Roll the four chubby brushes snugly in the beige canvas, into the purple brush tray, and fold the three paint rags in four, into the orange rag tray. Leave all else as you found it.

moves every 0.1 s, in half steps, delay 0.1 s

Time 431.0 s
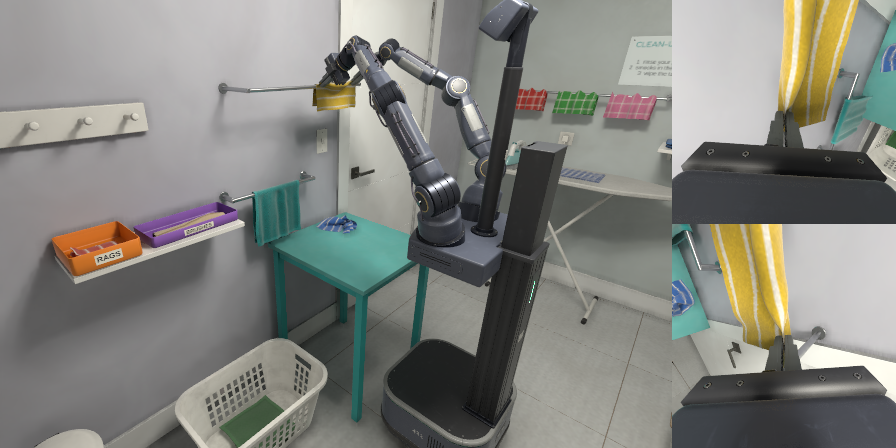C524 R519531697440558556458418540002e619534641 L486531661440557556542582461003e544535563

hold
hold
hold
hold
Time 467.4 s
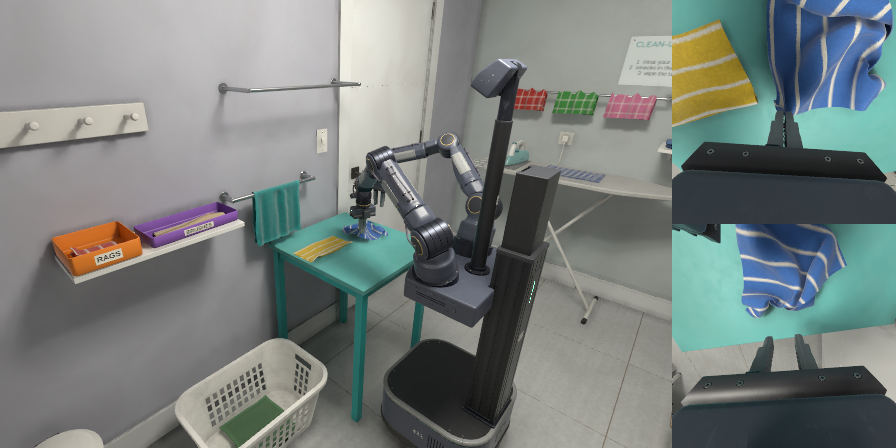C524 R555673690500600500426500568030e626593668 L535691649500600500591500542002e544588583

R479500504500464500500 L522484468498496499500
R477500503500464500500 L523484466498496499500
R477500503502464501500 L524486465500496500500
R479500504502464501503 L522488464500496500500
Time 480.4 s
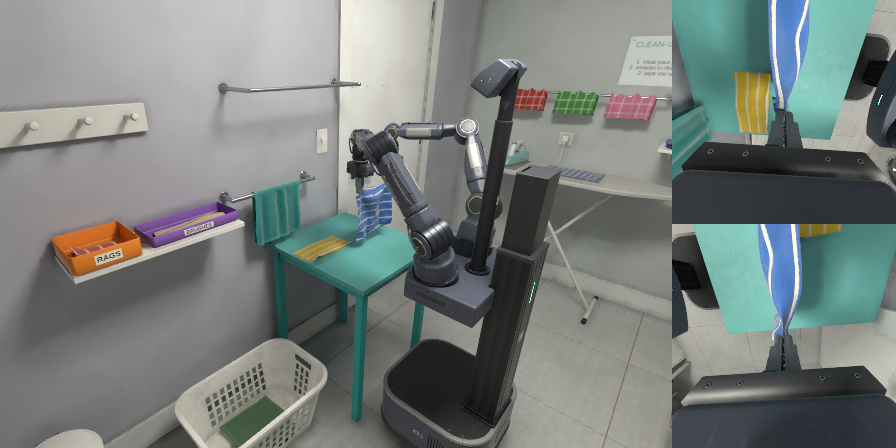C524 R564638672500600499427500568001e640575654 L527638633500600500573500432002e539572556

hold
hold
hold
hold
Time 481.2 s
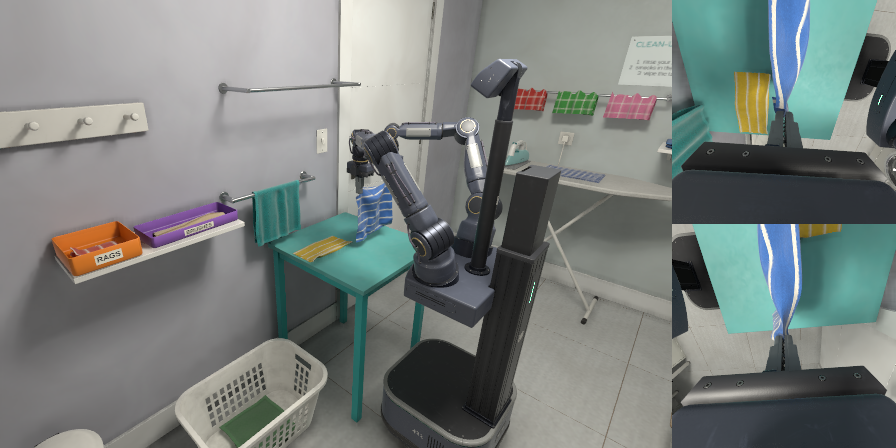C524 R564638672500600499427500568001e640575654 L527638633500600500573500432002e539572556

hold
hold
hold
hold
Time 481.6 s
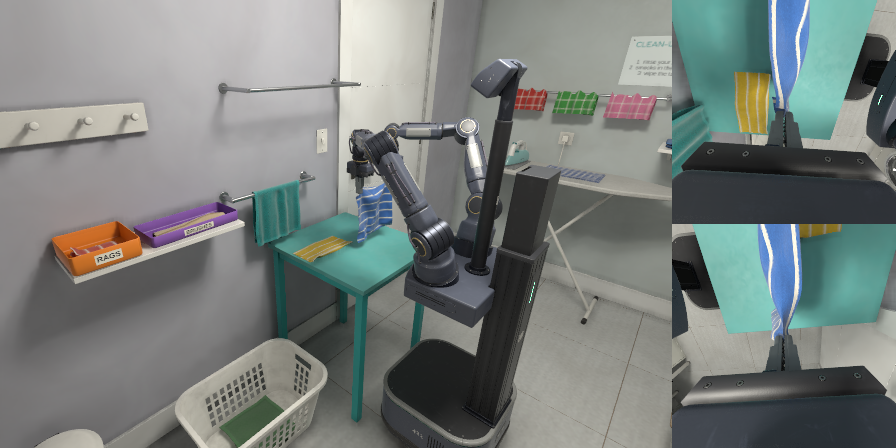C524 R564638672500600499427500568001e640575654 L527638633500600500573500432002e539572556

hold
hold
hold
hold
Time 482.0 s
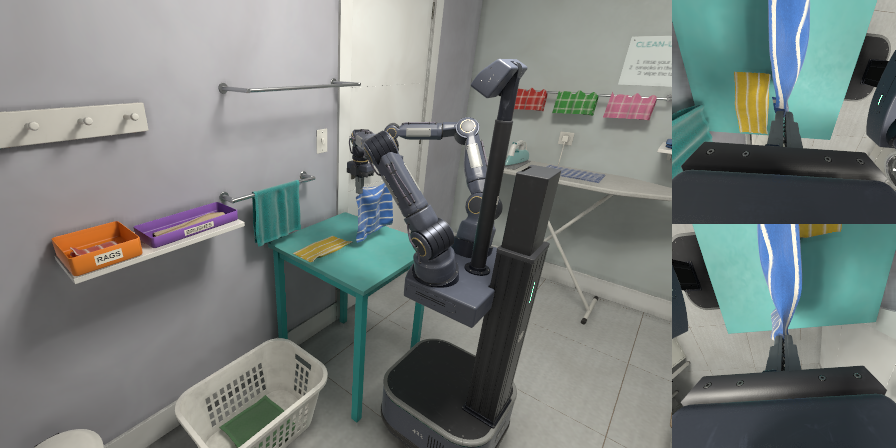C524 R564638672500600499427500568001e640575654 L527638633500600500573500432002e539572556

hold
hold
hold
R498506506 L494506504
R492512514 L487512510500502500500
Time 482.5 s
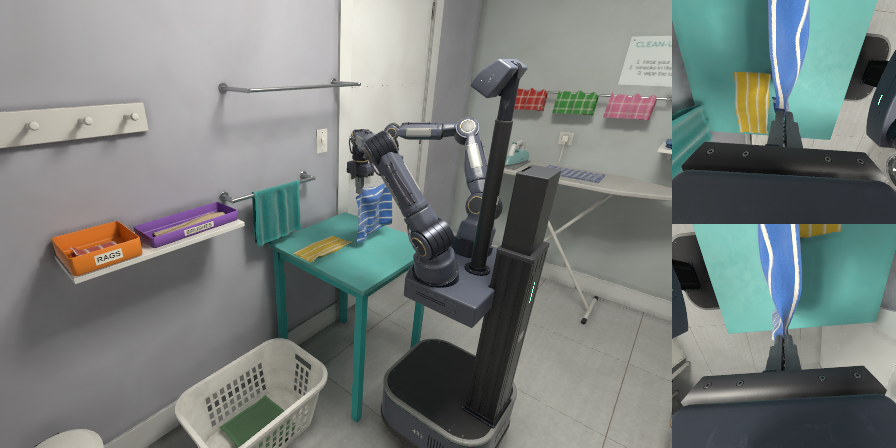C524 R564638672500600499427500568001e640575654 L527638633500600500573500432002e539572556

R489516519 L484516513
R489516519 L482516512
R492516518502500501500 L484516511
R493516517 L487518510e486516513
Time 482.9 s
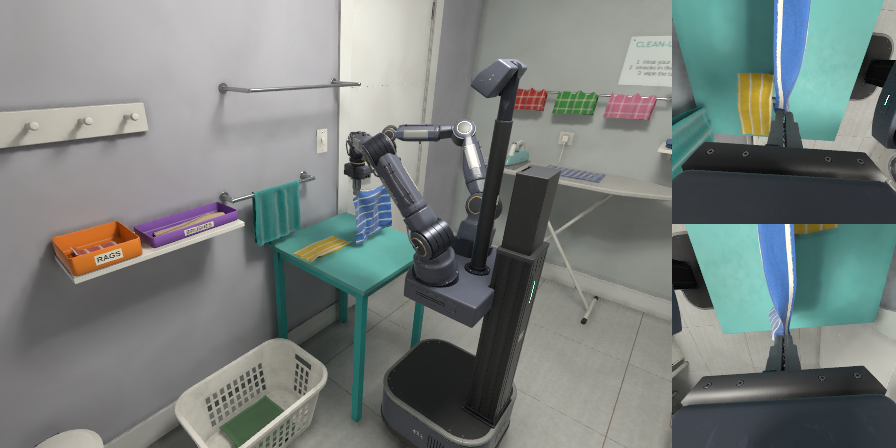C524 R562641677500600499427501568001e637577657 L524641636500600500573500431002e537576560

R500528504 L497528501
R510538491 L508538491
R523536482 L521536481
R528526475 L529526473
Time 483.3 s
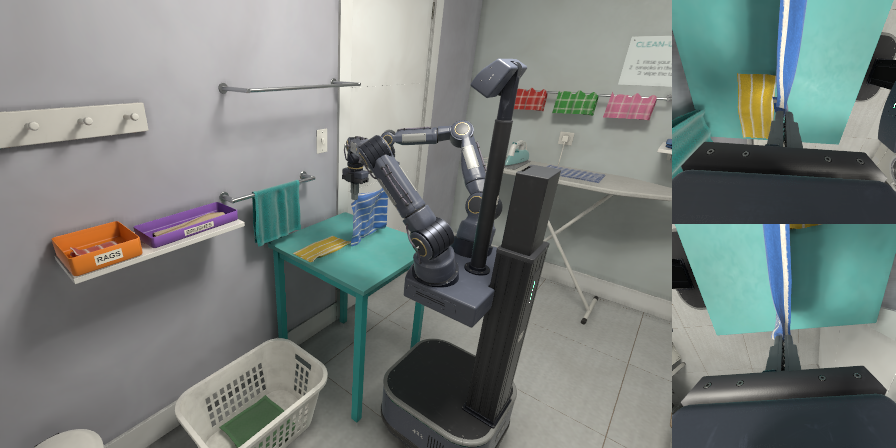C524 R562648677500600500427500568001e639578658 L524648636500600500573500432002e535576559

R530522471 L530522471
R530524471 L530524471
R529524473 L530526471
R531524474 L529524473
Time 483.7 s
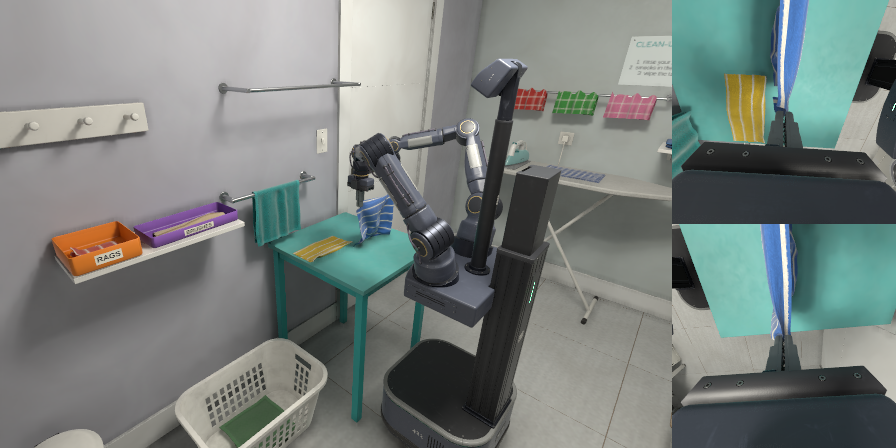C524 R568654672500600500427500568001e644575656 L530654631500600500573500431002e536574555

R532526472 L529526473
R532528472 L532528472
R532528472 L532528472
R529528473 L531530474
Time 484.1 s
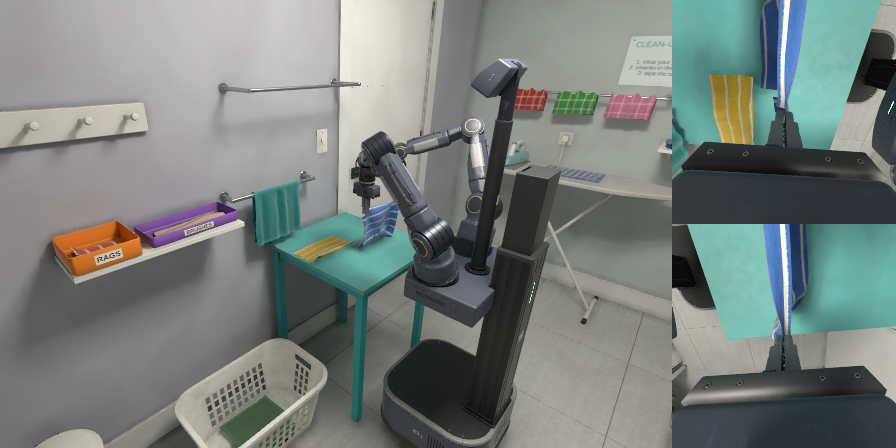C524 R575660666500600500427500568001e648573653 L536660625500600500573500432002e537572552

R530530471 L530530471
R529530473 L530528471
R531528474 L529528473
R531530474 L531530474
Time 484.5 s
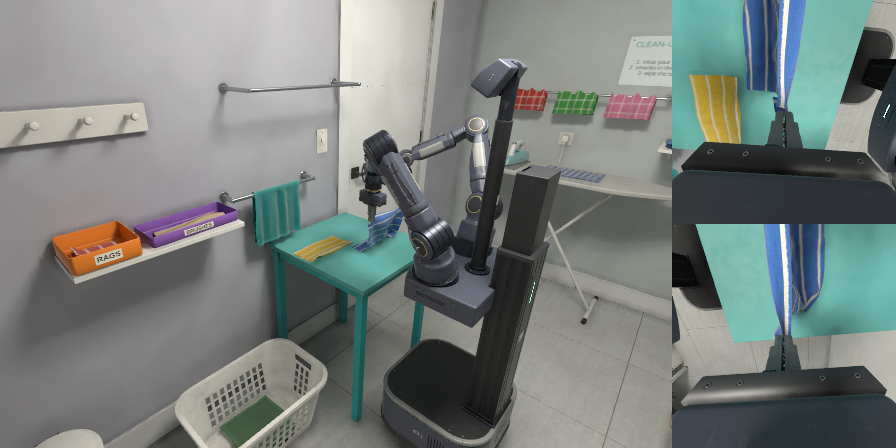C524 R580666661500600500427500568001e650572652 L542666620500600500573500432002e538571551

R529528473 L529530473
R530528471 L530530471
R532530472e510502502 L532530472
R528528475 L528526475
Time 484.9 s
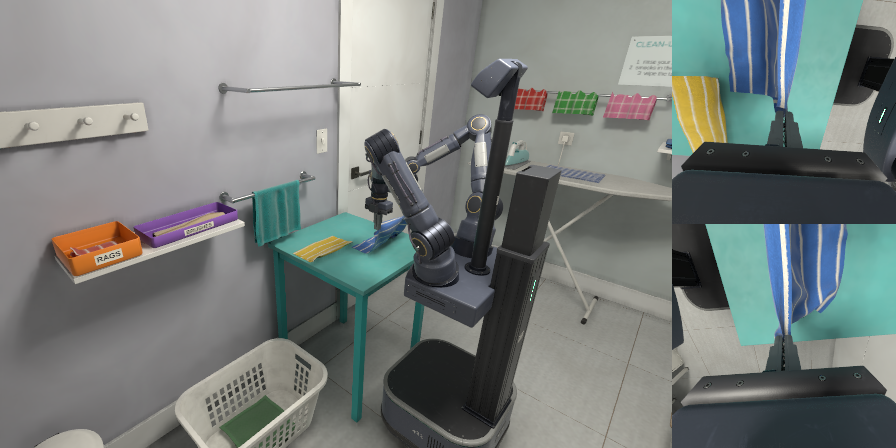C524 R587673655500600500427500568001e653571651 L549673614500600500573500432002e539570550

R518516484 L518516484
hold
hold
hold
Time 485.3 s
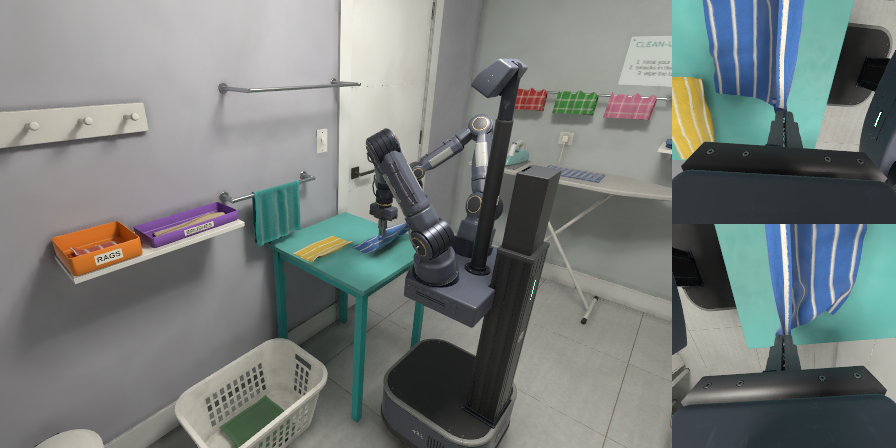C524 R590676652500600500427500568001e653571651 L552676611500600500573500432002e540570551

hold
R511498490 L511498490
R521496481 L519496480
R525494476 L525494476
R525494476 L525494476
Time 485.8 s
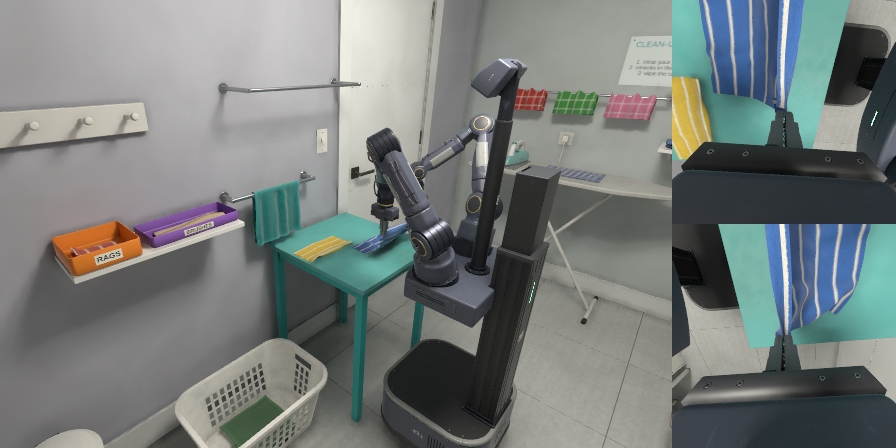C524 R593676650500600500427500568001e656569648 L554676609500600500573500432002e541568549

R525494478 L525494478
R525494478 L525494478
R525494478 L525496478
R525496478 L525496478
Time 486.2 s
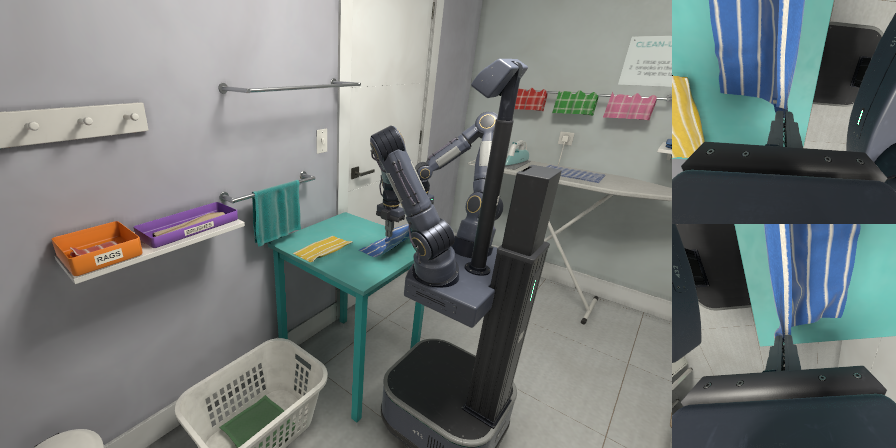C524 R598675645500600500427500568001e659566643 L559675604500600500573500431002e544566546

R515496485 L515496485
hold
hold
R501500498
